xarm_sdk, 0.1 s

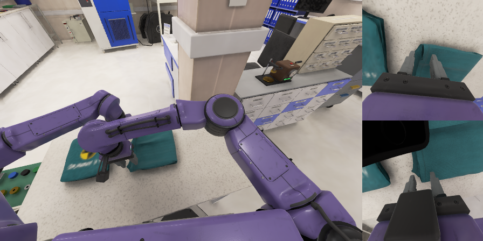R 330 186 56, 2 -8 -100, 14 -99 9, 38. L 457 203 56, 2 -9 -100, 14 -99 9, 40. Base. Head -5 50. Camera 127 -6 540, 64 -6 -77, -9 -100 0
right.set_servo_cartesian([330.1, 186.0, 55.5, 175.1, -0.2, 8.0])
right.set_gripper_position(347)
left.set_servo_cartesian([457.5, 203.0, 55.7, 174.7, -0.3, 8.3])
left.set_gripper_position(366)
base.move(0.0, 0.0, 0.0)
head.move(-5.0, 49.9)

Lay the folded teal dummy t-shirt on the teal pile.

right.set_servo_cartesian([330.6, 185.5, 37.8, 172.7, -0.2, 8.0])
left.set_servo_cartesian([457.2, 202.7, 37.6, 172.3, -0.7, 8.3])
base.move(0.3, 0.0, 0.0)
head.move(-5.2, 50.0)
